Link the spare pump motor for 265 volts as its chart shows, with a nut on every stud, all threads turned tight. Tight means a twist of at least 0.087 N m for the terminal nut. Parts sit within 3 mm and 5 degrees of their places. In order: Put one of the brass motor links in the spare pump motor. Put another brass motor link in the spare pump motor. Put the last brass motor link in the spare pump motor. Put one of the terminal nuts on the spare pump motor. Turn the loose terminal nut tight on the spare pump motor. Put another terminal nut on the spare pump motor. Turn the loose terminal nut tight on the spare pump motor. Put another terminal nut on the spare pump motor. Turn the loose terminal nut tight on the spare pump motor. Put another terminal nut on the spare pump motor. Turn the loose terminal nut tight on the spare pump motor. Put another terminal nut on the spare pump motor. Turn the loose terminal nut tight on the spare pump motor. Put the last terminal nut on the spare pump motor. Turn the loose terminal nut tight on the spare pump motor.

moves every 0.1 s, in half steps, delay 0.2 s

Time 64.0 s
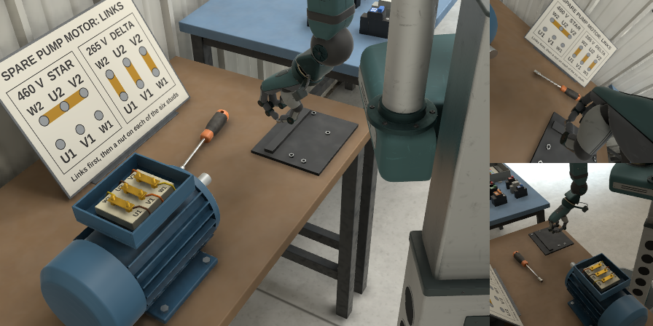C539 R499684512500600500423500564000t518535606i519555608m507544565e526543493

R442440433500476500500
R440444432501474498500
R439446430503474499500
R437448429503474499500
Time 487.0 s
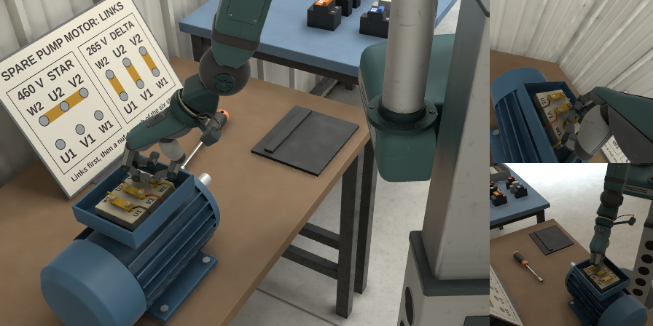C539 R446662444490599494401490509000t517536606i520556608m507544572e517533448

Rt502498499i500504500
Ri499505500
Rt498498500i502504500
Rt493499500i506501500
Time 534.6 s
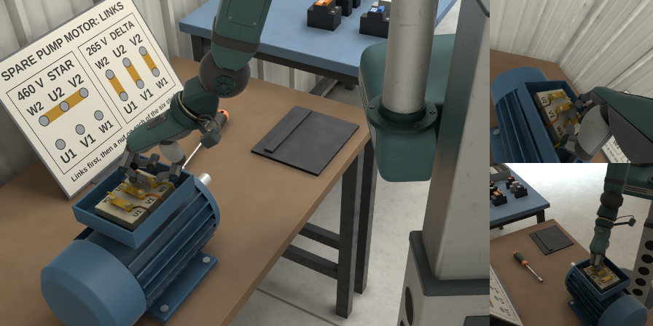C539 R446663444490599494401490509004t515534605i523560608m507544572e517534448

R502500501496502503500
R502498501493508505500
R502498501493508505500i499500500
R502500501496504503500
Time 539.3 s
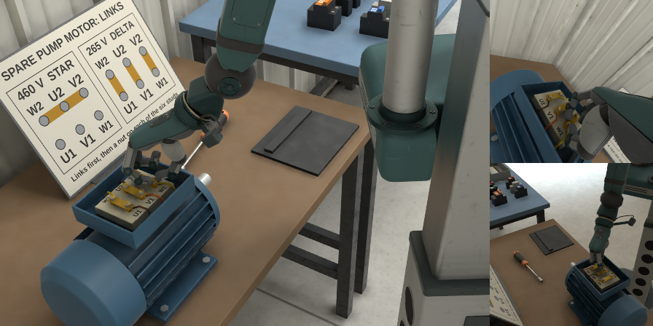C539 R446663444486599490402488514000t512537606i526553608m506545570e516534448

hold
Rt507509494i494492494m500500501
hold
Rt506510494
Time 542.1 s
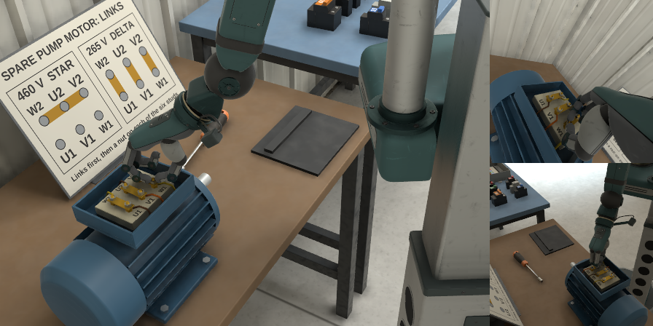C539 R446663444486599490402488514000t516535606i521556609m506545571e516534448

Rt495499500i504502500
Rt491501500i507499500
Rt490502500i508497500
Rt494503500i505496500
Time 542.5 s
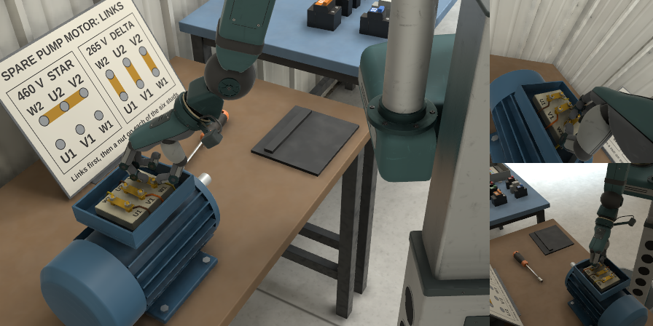C539 R446663444486599490402488514004t518533606i521560608m506545571e516534448

Rt501506499i500493498
Rt506509497i495490496
Rt508511497i494489495
Rt508507497i495492496
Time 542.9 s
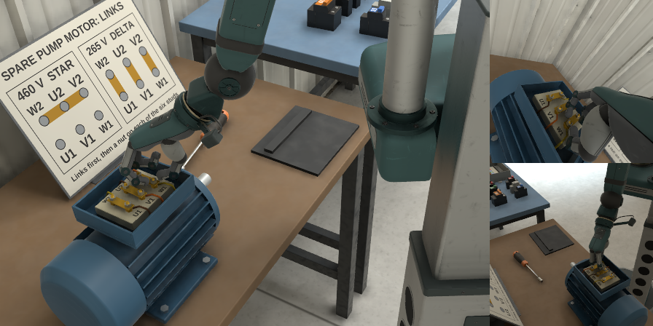C539 R446663444486599490402488514000t509536606i528556608m506545571e516534448

hold
Rt507508496
hold
Rt506509495
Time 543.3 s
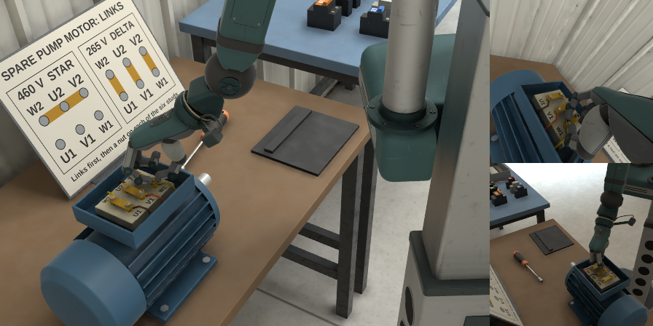C539 R446663444486599490402488514000t513537607i526554608m506545571e516534448

hold
Rt507509495
hold
hold
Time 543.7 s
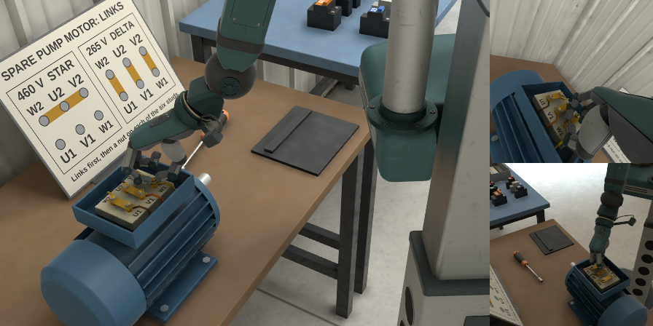C539 R446663444486599490402488514000t514537607i525554609m506545571e516534448

Rt504507496i495494496
Rt501501498i496501498
Rt500497499i498506499
Ri500505499
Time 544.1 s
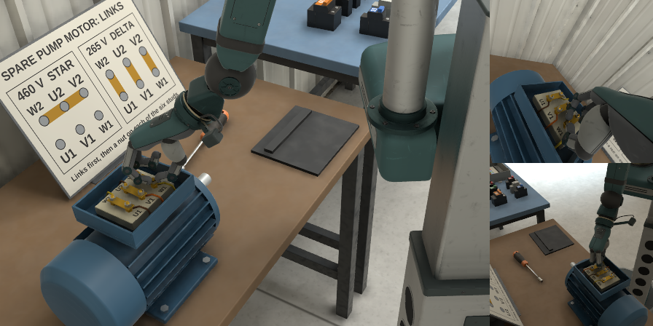C539 R446663444486599490402488514000t516536607i524555609m506545571e516534448

Rt501497500
Ri499502500
Rt502499500i498501500
Rt500501500i500499500
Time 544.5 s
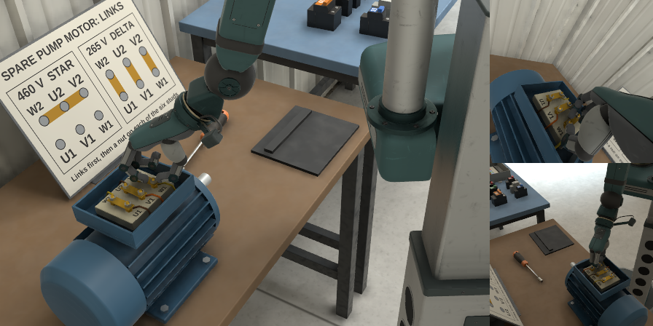C539 R446663444486599490402488514004t516534606i522560608m506545571e516534448

Rt500499500i498501500m500499502
Rt501498501i498502500m500499504
hold
R500500500503498499500
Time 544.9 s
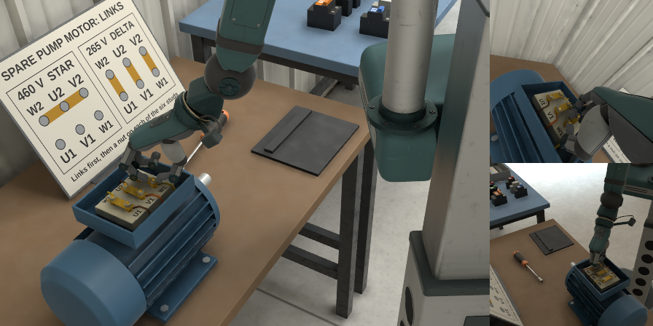C539 R446663444486599490402488514004t517533606i521560608m506545571e516534448

R500500500506492496500
R501500498509490495500
Rt499500500
R500500500
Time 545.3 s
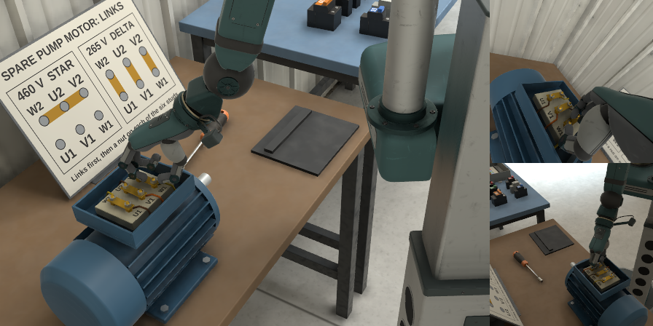C539 R446663444488599492401489511007t518532606i518563608m506544574e516534448

Rt500503500i500496500
Rt500505500i500495500
Ri500495500
Ri500495500
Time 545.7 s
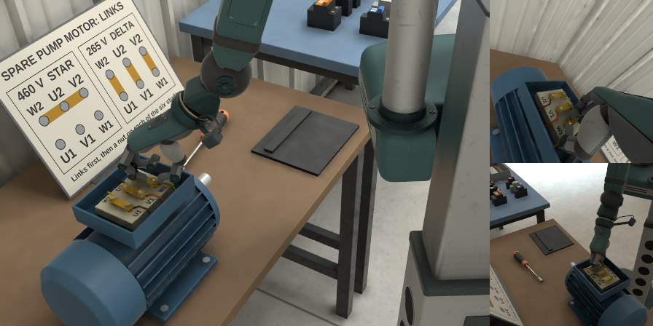C539 R446663444489599494401490509006t517532606i518562608m506544574e517534448

Rt500497500i500495500
Ri501495500
Rt501501498i501497498m500500499
Rm500500498
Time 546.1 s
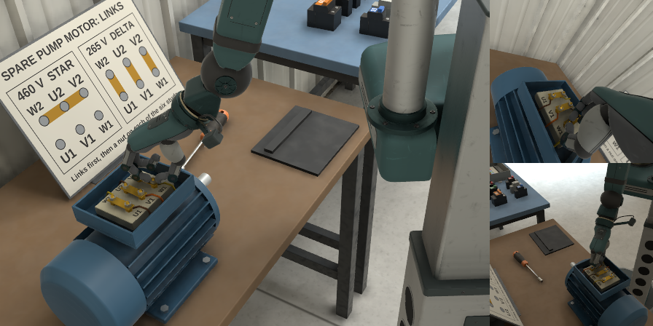C539 R446663444489599494401489509000t517535607i518557608m506544574e517534448

Rt500505498i500496497m500500497
hold
Rt500504499i501494497m500500498
Rt500505498m500500498
Rt501506498i502493496
R502500501495506502500i502492496m500500498
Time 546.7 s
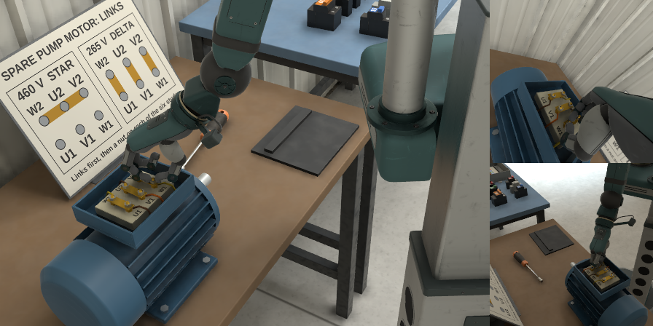C539 R446663444489599494401490509000t518535606i519556608m506544571e517534448

R502500501488512505500
R502502501486516506500t501507497i501491495
R502502501485516504500
R502502501485516504500t501509496i500490494m500500499
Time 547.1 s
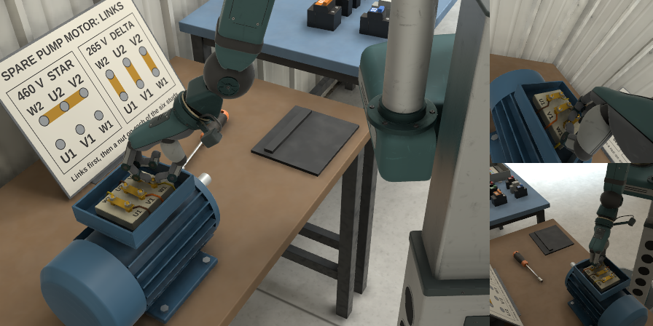C539 R446663444486598490402488515000t518535606i520556609m506544569e516534448

R502502501485516504500
R502502501488512501500t502510495i501489493m500500498
hold
Rt503511494i503488492
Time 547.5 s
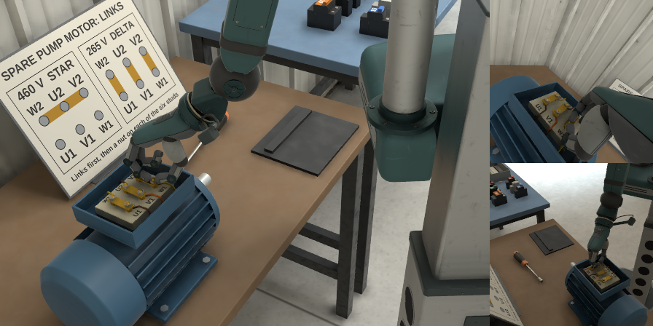C539 R446663444482596481405488528000t516535606i518556609m506544568e516534449

hold
hold
Rt503513493i503486491m500500499
hold
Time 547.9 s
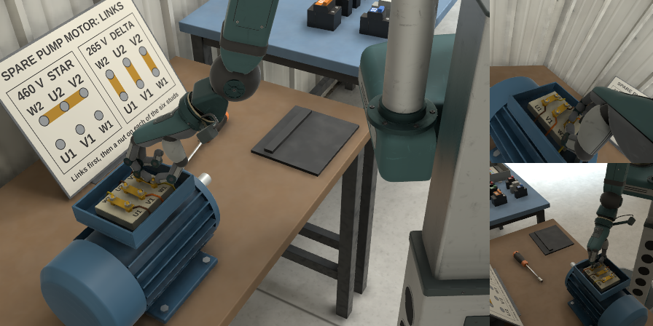C539 R446663444482596480405488529000t516535606i518556609m506544567e516534449

Rt503512494i503488492
Rt501505498i501494497
Rt500499500i500501500m500500501
Rt500497500i500503500
Rt500495500i499505500
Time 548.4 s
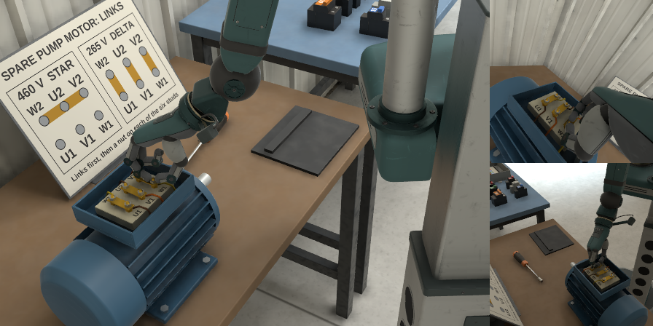C539 R446663444482596480405488529000t516535606i518556609m506544566e516534449

hold
Rt500496501
Ri500503500
Rt500501500
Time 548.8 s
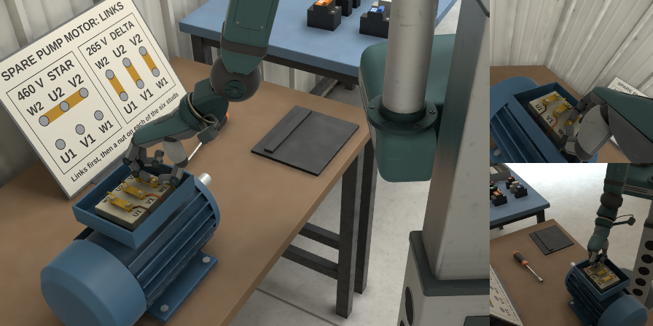C539 R446663443482596480405488529006t516531606i518560608m506544567e516535449

R500500500505494498500
R500500500513486497500i499502501
R498500499517482497500
R498498499517482497500
R498498499510488498500
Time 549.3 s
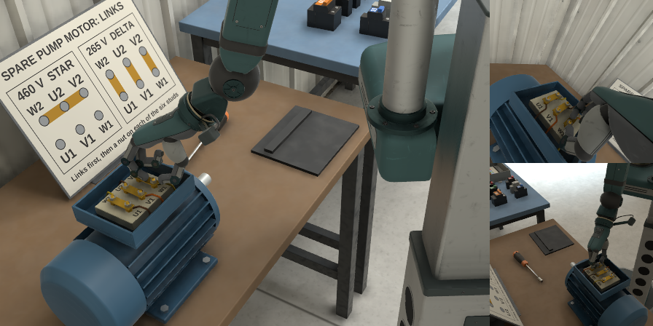C539 R446663444484597484404488524007t516531606i518562608m506544567e516534449

hold
hold
R500490500
R500480500500500500500t500495500i500506499m500500502
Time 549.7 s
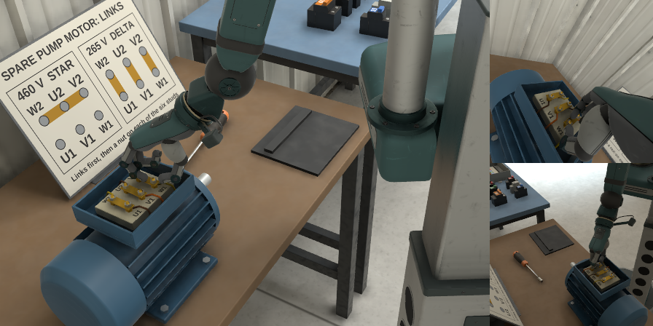C539 R446663444486599490402488514007t516531606i518563609m506544567e516534448

R504468502t499484502i498517501m500499504
R507454504t498482509i498522509m500500505
R519442512502500496500t497484510i498517509m500500505
R531436518505498494500t498490508
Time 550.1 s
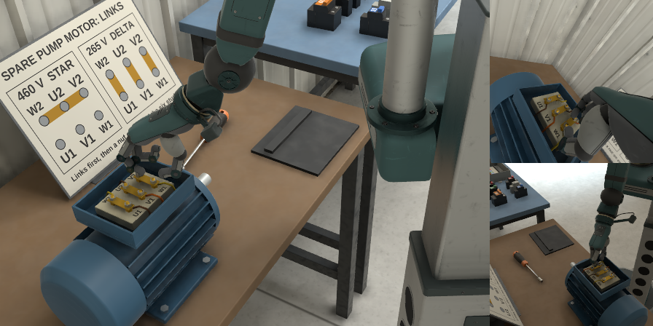C539 R446659444486599490402488514015t516526607i517569609m506544569e519531448

R543442526506498492500t498494504m500500502
R551452532507498490500
R546464529507498490500t501499500
R537472525507498490500t502500500
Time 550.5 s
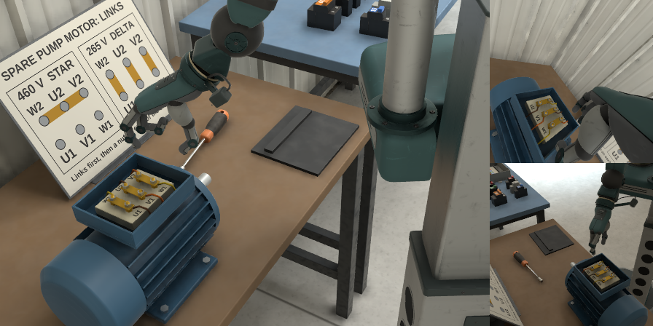C539 R452646448490599493401491513040t514509617i515586618m506544574e531521449

R526480520507496490500
R516486512507494490500
R508494506
hold
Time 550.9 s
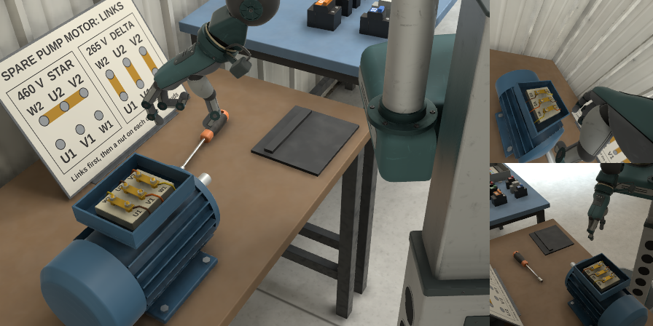C539 R461639453497600498401497511041t515509617i515586618m506544574e540515451

hold
hold
hold
hold
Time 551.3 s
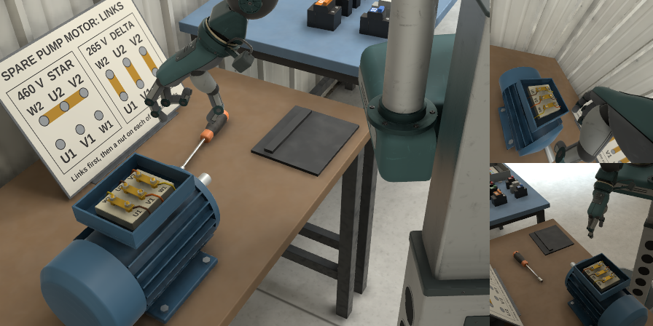C539 R462639454499600500400499509041t515509617i515586618m506544574e542514451

hold
hold
hold
hold
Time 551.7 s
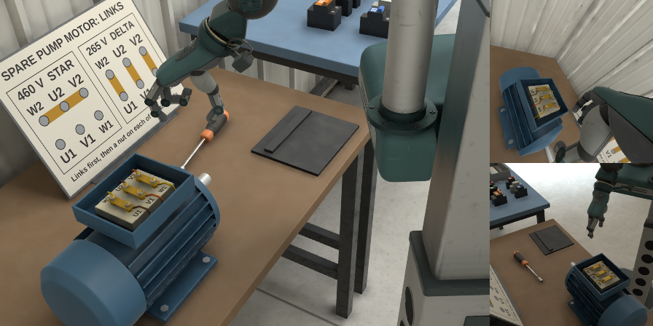C539 R462639454499600500400499509041t515509617i515586618m506544574e541514451

hold
hold
hold
hold
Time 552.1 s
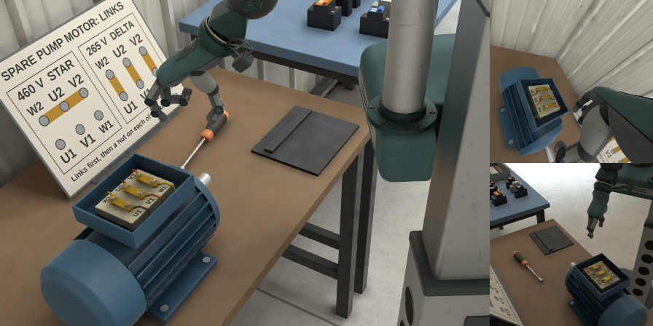C539 R462639454499600500400499509041t515509617i515586618m506544574e541514451

done
